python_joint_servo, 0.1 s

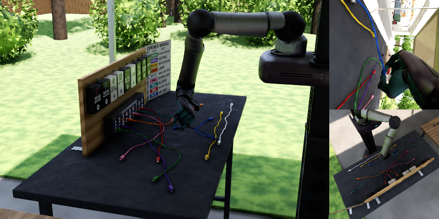R joints -30 87 -37 95 -73 -99 -48, 452 180 78, 43 64 -63, -78 62 10, 2, tips 18 34 106, 18 57 108, 7 45 62, -10 43 55, -22 42 50. Torso joints 902. Base. Camera 82 1642 645, 26 -92 -31, -96 -27 0
arm.servo_j([-0.519, 1.510, -0.654, 1.659, -1.273, -1.735, -0.846])
arm.gripper.move(0.002)
arm.move_thumb(0.018, 0.034, 0.106)
arm.move_index(0.018, 0.057, 0.108)
arm.move_middle(0.007, 0.045, 0.062)
arm.move_ring(-0.010, 0.043, 0.055)
arm.move_little(-0.022, 0.042, 0.050)
torso.move(0.902)
base.move(0.000, 0.000, 0.000)

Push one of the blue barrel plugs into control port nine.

arm.servo_j([-0.350, 1.523, -0.648, 1.616, -1.280, -1.734, -0.820])
arm.gripper.move(0.000)
arm.move_thumb(0.019, 0.043, 0.101)
arm.move_index(0.020, 0.049, 0.103)
arm.move_little(-0.021, 0.041, 0.051)
torso.move(0.903)
